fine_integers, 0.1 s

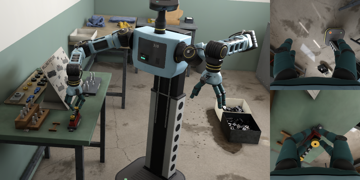R 484 -234 72, -1 0 -100, -97 26 1, 19, tips 19 -18 131, 19 18 131, -19 20 131, -19 -19 131. L 329 473 318, 0 0 -100, 0 -100 0, 112, tips 19 66 131, 19 -66 131, -19 -66 131, -19 66 131. Base. Camera 1428 949 867, -71 -57 -41, -64 76 5
48369,-23402,7234,19059,-24874,-4,1915,1858,-1752,13114,1857,1783,13086,-1857,2021,13104,-1857,-1875,13134,32914,47264,31773,31406,-2,-32,11170,1855,6611,13104,1857,-6615,13100,-1857,-6615,13100,-1857,6614,13101,0,0,0

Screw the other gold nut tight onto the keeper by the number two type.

47985,-23262,7185,16618,-26636,62,1290,1858,-1452,13014,1857,1383,12986,-1857,1521,13004,-1857,-1375,12934,32900,47271,31778,31410,-2,-35,11170,1855,6611,13104,1857,-6616,13100,-1857,-6615,13100,-1857,6614,13101,3,-2,0
